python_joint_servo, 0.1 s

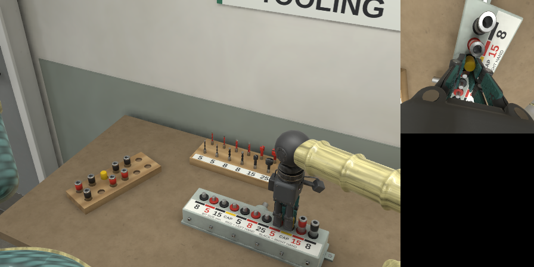R joints 146 79 28 119 -85 -80 -25, 575 -496 84, -1 0 -100, -86 51 0, 19. Torso joints 623. Base. Camera -268 -241 942, 83 -4 -56, -5 -100 -2
arm.servo_j([2.544, 1.377, 0.485, 2.070, -1.486, -1.394, -0.439])
arm.gripper.move(0.019)
torso.move(0.623)
base.move(0.000, 0.000, 0.000)

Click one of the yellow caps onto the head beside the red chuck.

arm.servo_j([2.546, 1.377, 0.486, 2.069, -1.483, -1.398, -0.442])
arm.gripper.move(0.034)
